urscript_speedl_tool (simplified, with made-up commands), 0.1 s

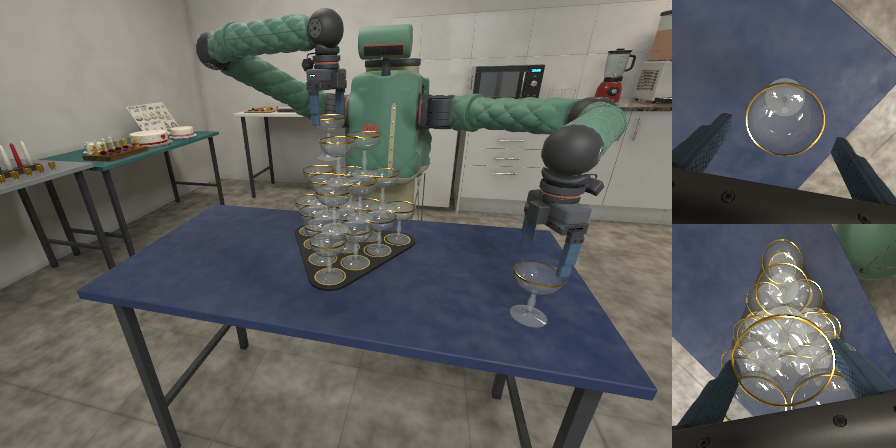R -24 121 944, -1 100 0, 60 0 80, 91. L 401 349 583, 0 100 0, 10 0 -99, 102. Base. Camera 1220, -1 42 91, 100 3 0

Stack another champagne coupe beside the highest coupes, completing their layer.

right: speedl(in_tool([0.000, 0.000, 0.000, 0.00, 0.00, 0.00]), a=5)
right: rq_move(55)
left: speedl(in_tool([-0.002, -0.003, 0.001, 0.00, 0.00, 0.00]), a=5)
left: rq_move(18)
set_base([0.000, 0.000, 0.00])
